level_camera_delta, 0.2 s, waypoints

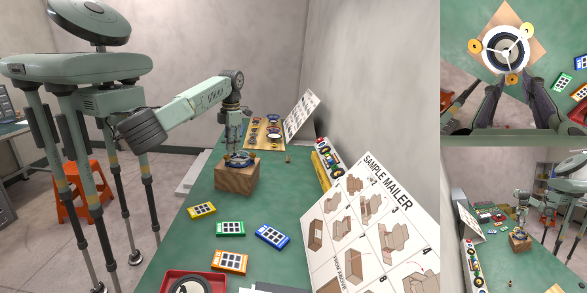R 34 346 798, 0 100 0, 38 0 -92, 34. Base. Camera 533, -1 40 92, 100 2 0

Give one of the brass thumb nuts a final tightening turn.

R524496504500453500500
